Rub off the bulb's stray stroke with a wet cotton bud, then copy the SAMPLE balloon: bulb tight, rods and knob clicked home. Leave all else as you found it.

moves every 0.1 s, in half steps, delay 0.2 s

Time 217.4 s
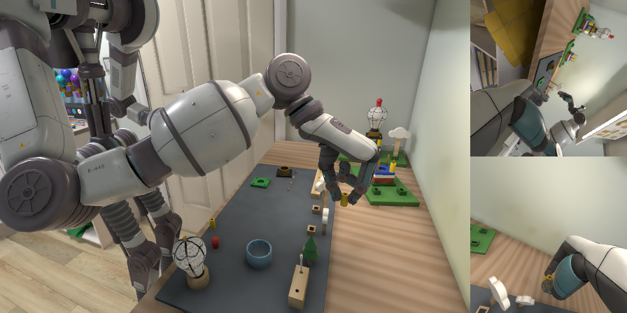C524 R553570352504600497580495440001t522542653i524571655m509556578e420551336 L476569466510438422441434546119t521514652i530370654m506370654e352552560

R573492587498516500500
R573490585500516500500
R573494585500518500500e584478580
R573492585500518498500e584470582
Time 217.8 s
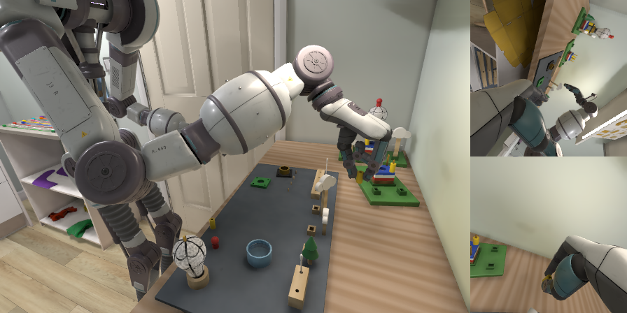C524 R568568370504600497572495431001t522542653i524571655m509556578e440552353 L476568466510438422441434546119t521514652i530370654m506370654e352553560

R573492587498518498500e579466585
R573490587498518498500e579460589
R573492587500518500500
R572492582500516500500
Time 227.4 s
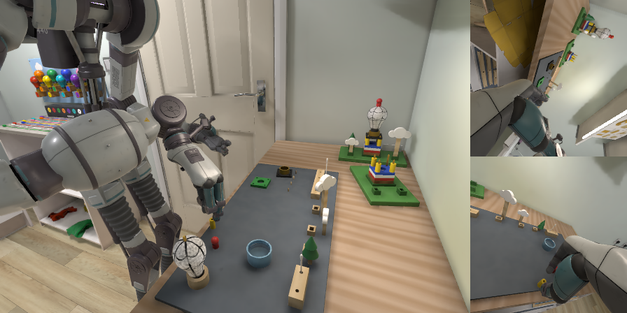C524 R479590370503600495558494419011t521535653i523581655m508554592e376545318 L476569466510438422441434545119t521514652i530370654m506370654e352552560

R500518500
hold
hold
hold
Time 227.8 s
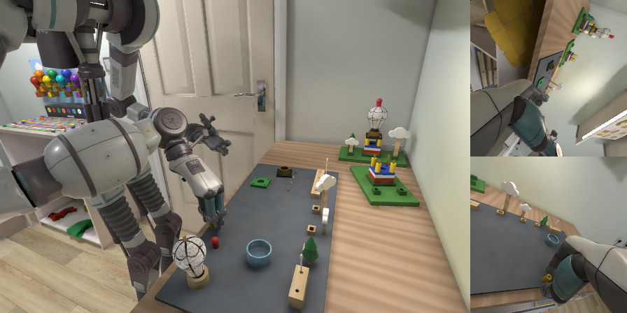C524 R479596370504600495558494419011t521535653i523581655m508554592e374546319 L476569466510438422441434545119t521514652i530370654m506370654e352552560

Rt500503500i500497500
Rt500505500i500496500
Ri500496500
Rt500504500i500495500
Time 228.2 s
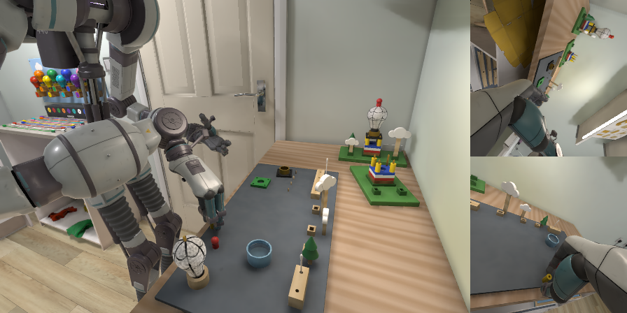C524 R479596370504600495558494419009t521537653i523579655m508554592e374546319 L476569466510438422441434545119t521514652i530370654m506370654e352552560

Rt500504500i501496500
Rt500504500i501495500
Rt500504500i501495500
Rt500501499i500498499
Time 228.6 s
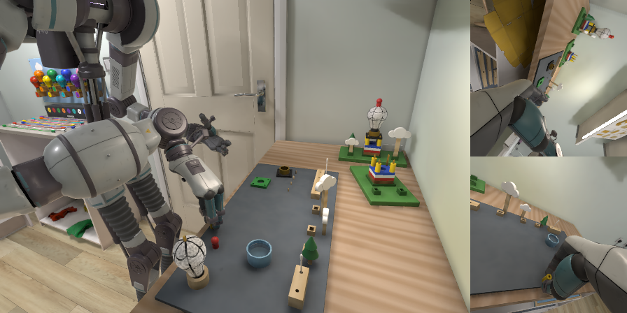C524 R479596370504600495558494419002t521542653i524574655m508554593e374546319 L476569466510438422441434545119t521514652i530370654m506370654e352552560

Rt501505498i501495498m500500497
Rt501507498i501494498m500499496
hold
Rm500500496
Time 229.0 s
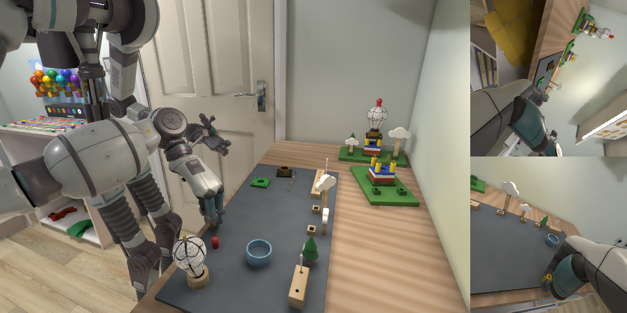C524 R479596370504600495558494419000t521543653i524573655m508554591e374546319 L476569466510438422441434545119t521514652i530370654m506370654e352552560

Rm500500496
Ri501493498m500500496
Rm500500496
R502488500
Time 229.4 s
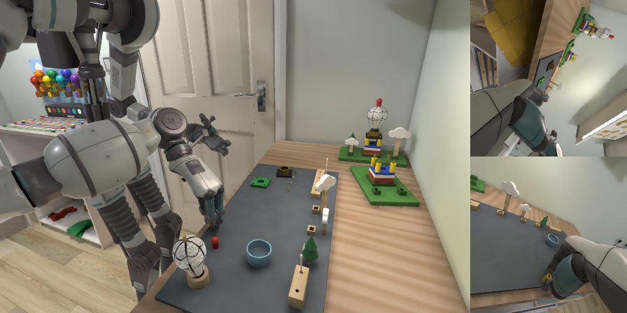C524 R479596370504600495558494419000t522543653i524573655m508554586e374546319 L476569466510438422441434545119t521514652i530370654m506370654e352552560

R504468501m500500496e513494494
R523454507e532500500
R550456517m500501497e558516518
R577468527e580532535
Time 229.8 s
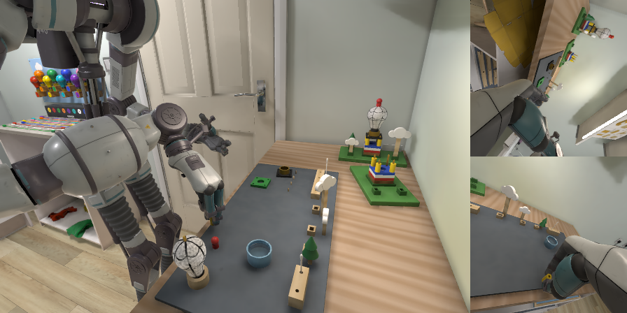C524 R480592370504600495558494419000t522543653i524573655m509554581e375546318 L476568466510438422441434545119t521514652i530370654m506370654e352552560

R593476531e593536545
R602478534500502500500e598530550
R602478534m500501499e600522552
R600480536e598516552
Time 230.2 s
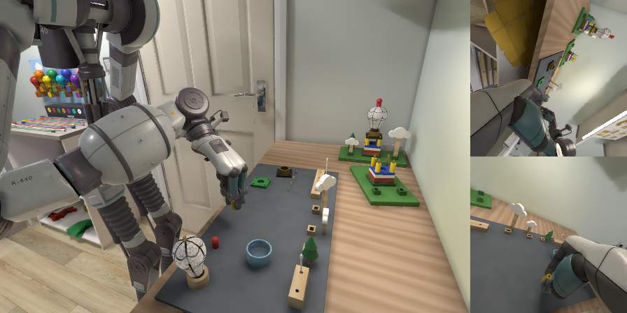C524 R496585376503600495558494419000t522543653i525573655m509555579e390551324 L476569466510438422441433545119t521514652i530370654m506370654e352552560

R600482536e596512551
R602478534e594504551
R600478534e592498551
R600480534500502498500e590492551
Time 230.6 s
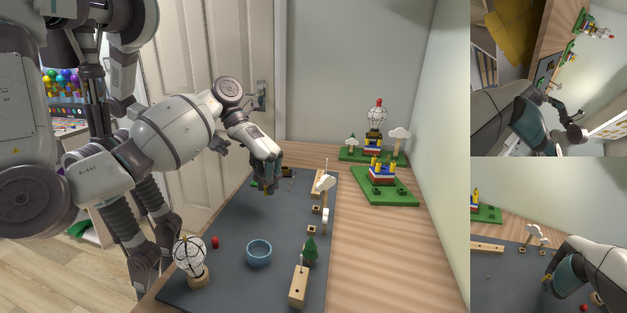C524 R517581383503600495557495418001t522543653i525573655m509556579e411555335 L476569466510438422441434546119t521514652i530370654m506370654e352552560

R600480534e588488552
R602480534e586484552
R600482534e584480554
R600482534e582476553
